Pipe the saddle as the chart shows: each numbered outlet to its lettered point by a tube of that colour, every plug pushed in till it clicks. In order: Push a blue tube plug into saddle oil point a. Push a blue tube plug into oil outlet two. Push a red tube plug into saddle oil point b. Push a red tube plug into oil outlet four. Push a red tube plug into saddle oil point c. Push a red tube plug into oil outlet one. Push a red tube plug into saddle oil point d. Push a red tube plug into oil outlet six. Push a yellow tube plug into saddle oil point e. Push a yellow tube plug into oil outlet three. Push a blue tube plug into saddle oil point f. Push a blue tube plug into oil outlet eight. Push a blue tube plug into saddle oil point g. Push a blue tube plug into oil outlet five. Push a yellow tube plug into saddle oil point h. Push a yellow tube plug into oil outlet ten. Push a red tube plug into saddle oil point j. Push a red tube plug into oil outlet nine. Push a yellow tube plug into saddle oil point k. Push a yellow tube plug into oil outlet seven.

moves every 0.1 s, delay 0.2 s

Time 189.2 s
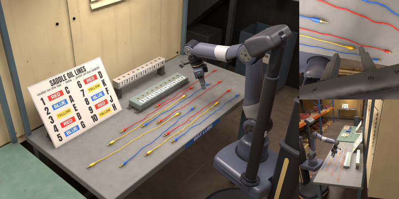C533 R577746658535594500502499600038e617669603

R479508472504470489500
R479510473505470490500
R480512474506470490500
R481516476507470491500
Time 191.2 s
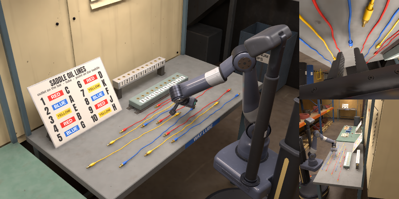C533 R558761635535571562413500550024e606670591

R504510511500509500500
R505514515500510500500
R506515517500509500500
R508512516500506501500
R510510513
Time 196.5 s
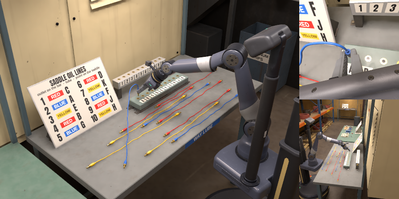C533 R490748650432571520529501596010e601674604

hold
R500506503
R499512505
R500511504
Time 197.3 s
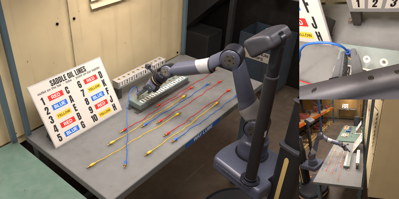C533 R489753652432571521529500596010e598675605

R501511500
R501516500499500498500
R501520500498500496500
R500523500498500495500
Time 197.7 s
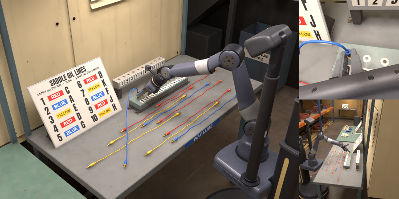C533 R489755652432570521529500596010e597676606

R500528500498500494500
R500528500
R501523500
R501514500498499496500
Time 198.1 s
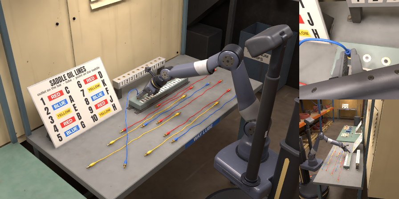C533 R489757652432570521530500595010e596677606

R502504500499499498500
R502500500
R502497500500500499500
R502496500
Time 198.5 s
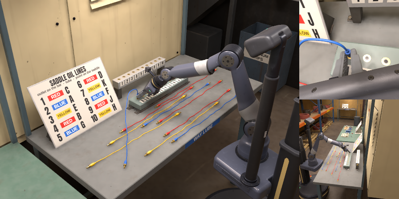C533 R489757652432570521529500596010e597676606

hold
hold
R502497500500500500510
R503497499500500500509
R507493498
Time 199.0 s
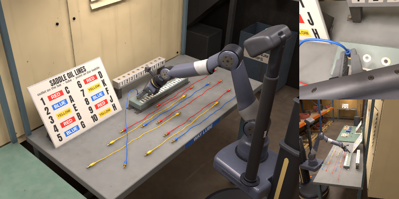C533 R489757652432571521529500596010e597676606

R513489494499500499500
R517483480498503497500
R519480465497506493500
R513485455495512487500
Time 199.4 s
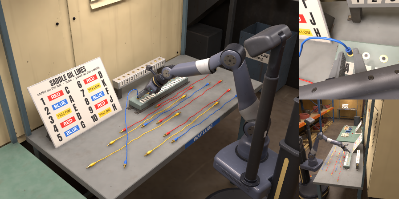C533 R492754651433571521529500596019e600675605

R505492451492517481505
R499496447489520479500
R496499445487522479500
R493501443485522480500
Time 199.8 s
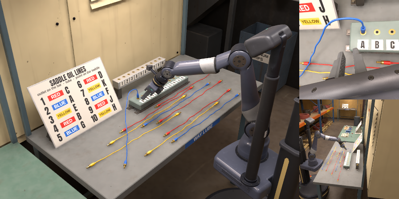C533 R497747632451584525545500589024e604672596

R491503442483522481500
R490505442481522482500
R488506443479521484500
R487507443477522486500
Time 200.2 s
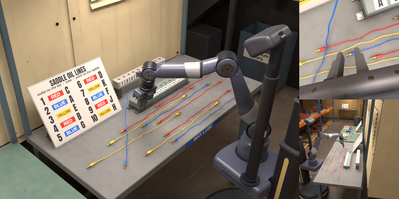C533 R494747608485598515573500569024e587679591

R487507443476522488500
R488508444476521490500
R487509443475522491500
R487511443474522494500
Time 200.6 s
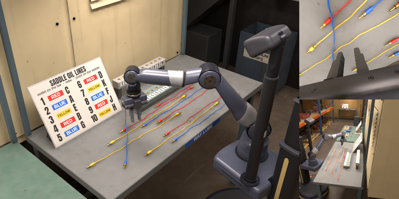C533 R489750583507599485591500541024e570693589

R487514446474522497500
R490516454475521498500
R492518464477519500500
R494516477484514501500
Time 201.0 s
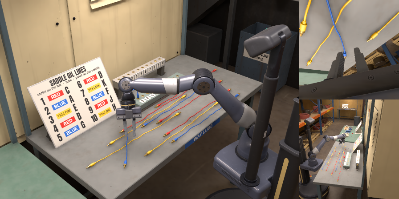C533 R483755559505586449600500510024e565698588

R497514490492507501500
R500508497497503501500
hold
R501500500
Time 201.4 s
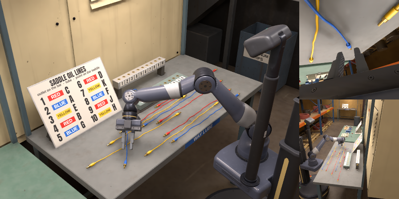C533 R481762548494572430600499490024e566697588

hold
hold
hold
R498506486500499500500
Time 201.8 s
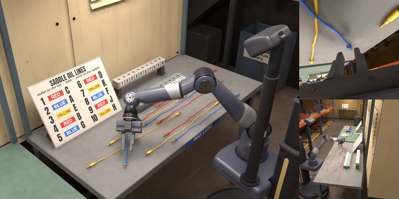C533 R481763548492571430599500489024e566696588

R497513472500498500500
R498515473
R499511483
R500508490
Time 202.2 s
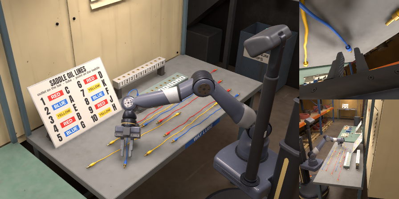C533 R480767540494571430600499491024e564699585

R500506495
R501504498
R501502500
R501501500
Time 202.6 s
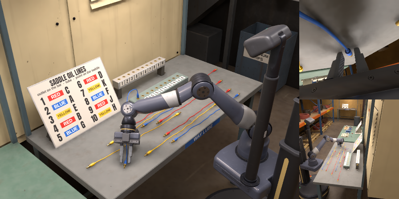C533 R479771536494571430600500491024e563701583

R501501500500500500476
hold
hold
hold
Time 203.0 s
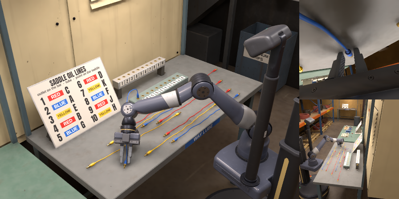C533 R479771536493571430600500490017e563701583

hold
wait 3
R503491501
R503480504501499500500
R505465515506497500500
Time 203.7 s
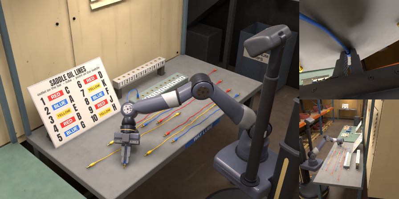C533 R479771536493571430600500490010e563701583

R508457527512493499500
R512457539520489500500
R514463549526487500500
R515467556528486501500
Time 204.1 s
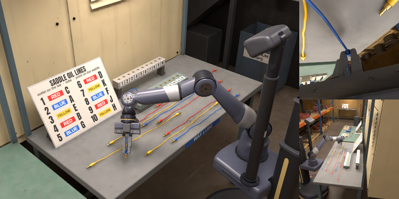C533 R481758543497577436600500496010e566697584

R516471558526485503500
R517474559525485504500
R516477560524485505500
R515478562523485506500
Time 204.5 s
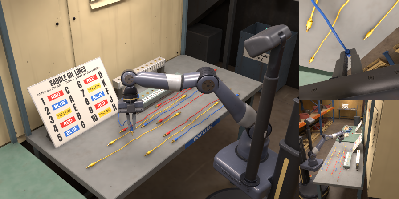C533 R487743566504595470599501516010e569693586

R514479564522484507500
R511480564521484508500
R508480565519484509500
R504481565517484510500
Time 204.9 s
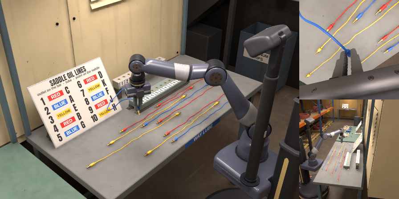C533 R493734592498600504592500538010e578685588

R500483565516484510500
R495484566514484510500
R491486565512484510500
R485488564511484511500
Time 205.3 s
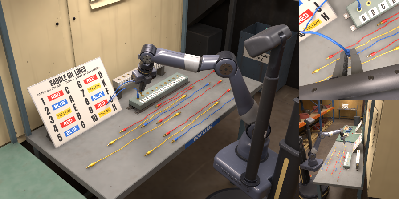C533 R494726620480594527581500559010e590678593

R480490563510484511500
R476494561508484510500
R473497562507483510500
R472504560506483509500
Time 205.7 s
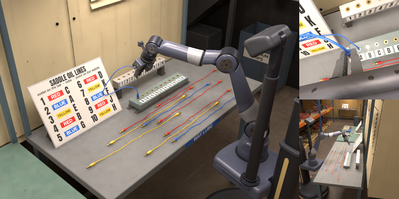C533 R488720648459585534565501576010e592678602

R472512556505484509500
R475521545504485508500
R480526532503486507500
R488522518502490504500
